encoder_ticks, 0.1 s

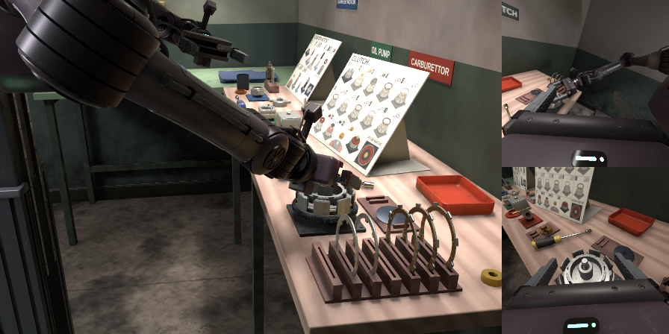R joints 64 67 -104 110 3 -3 -114, 529 -134 60, 59 64 -49, 74 -68 0, 110. L joints 28 100 -64 144 12 30 -104, 344 85 272, 27 -96 -7, -93 -28 25, 110. Torso joints 786. Base. Camera 284 -906 388, 12 93 -36, 99 -13 -1
2782,2815,866,3305,2078,2017,753,110,2369,3185,1318,3682,2182,2387,868,110,786,0,0,2048

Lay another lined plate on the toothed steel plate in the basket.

2779,2817,865,3307,2079,2018,752,110,2369,3184,1319,3681,2182,2387,868,110,786,0,0,2048
